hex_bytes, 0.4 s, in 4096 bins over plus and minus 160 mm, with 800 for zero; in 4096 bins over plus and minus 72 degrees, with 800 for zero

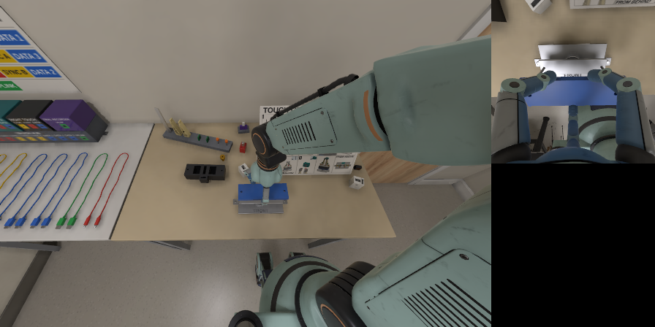R 61 530 235, 0 100 -3, 86 -2 -51, 64, tips 0 -38 146, 32 15 145, -41 24 147. Base. Head 0 58. Camera 666, 0 85 53, 100 0 0

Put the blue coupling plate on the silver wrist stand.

8437CF82A800800800A648008008008008008007FD7EF801800800800800800
